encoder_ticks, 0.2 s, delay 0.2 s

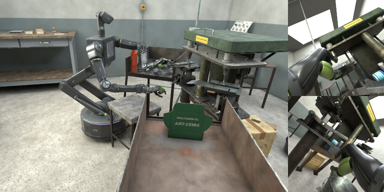R joints 23 24 -40 77 -61 -18 96, 639 -156 574, 73 13 -68, 66 12 74, 16, tips 15 25 124, 15 69 125, 6 44 75, -10 40 66, -21 39 60. L joints 85 1 -119 75 -19 -91 121, 665 -26 810, 95 9 -31, -30 -4 -95, 16, tips 15 -25 125, 15 -69 126, 6 -44 74, -10 -41 66, -22 -39 60. Torso joints 190. Base. Camera 763 -1695 1253, -17 89 -41, 98 20 2
2314,2321,1597,2922,1350,1840,3141,16,15,25,124,15,69,125,6,44,75,-10,40,66,-21,39,60,3018,2063,699,2899,1835,1016,3426,16,15,-25,125,15,-69,126,6,-44,74,-10,-41,66,-22,-39,60,190,0,0,2048

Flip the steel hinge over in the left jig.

2316,2324,1594,2926,1359,1837,3136,17,15,25,124,16,69,125,6,44,75,-10,40,66,-21,39,60,2906,2022,699,2716,1614,1000,3488,16,15,-25,125,14,-69,125,6,-43,74,-10,-41,66,-21,-39,59,188,0,0,2048
